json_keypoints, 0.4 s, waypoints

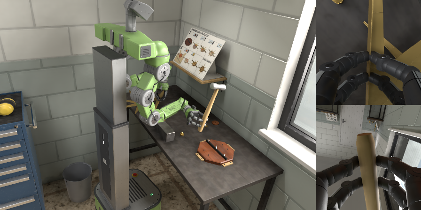R 298 -398 1021, -18 -98 0, 96 -17 -20, 17, tips 18 -17 146, 18 16 146, -18 19 146, -18 -14 146. L 352 104 944, -7 8 -99, -66 75 10, 0, tips 18 6 145, 18 -4 145, -18 -5 146, -18 6 146. Base. Camera -732 -1303 1864, 53 70 -48, 81 -58 5
{"right": {"points": [319.7, -280.1, 1020.8, 280.5, -394.9, 1024.3, 316.1, -401.3, 1017.0], "thumb": [18.5, -16.7, 146.1], "index": [18.4, 16.2, 145.6], "middle": [-18.4, 19.0, 145.7], "ring": [-18.4, -13.9, 145.7]}, "left": {"points": [360.3, 94.7, 1063.3, 345.7, 111.2, 944.9, 358.8, 96.2, 942.9], "thumb": [18.4, 6.0, 145.5], "index": [18.4, -4.4, 145.1], "middle": [-18.4, -4.7, 145.5], "ring": [-18.4, 6.0, 145.7]}, "base": [0.0, 0.0, 0.000]}

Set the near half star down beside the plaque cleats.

{"right": {"points": [318.9, -280.1, 1022.1, 287.1, -396.4, 1024.1, 308.1, -400.1, 1020.1], "thumb": [18.9, 17.6, 126.8], "index": [17.4, -26.9, 118.6], "middle": [-19.4, -30.9, 105.9], "ring": [-19.4, 26.2, 118.7]}, "left": {"points": [359.2, 93.8, 1064.6, 345.1, 111.2, 946.3, 358.3, 96.2, 944.2], "thumb": [18.4, -25.9, 121.6], "index": [18.4, 37.7, 111.5], "middle": [-18.4, 38.0, 109.0], "ring": [-18.4, -37.0, 108.8]}, "base": [-107.6, -48.3, -0.161]}
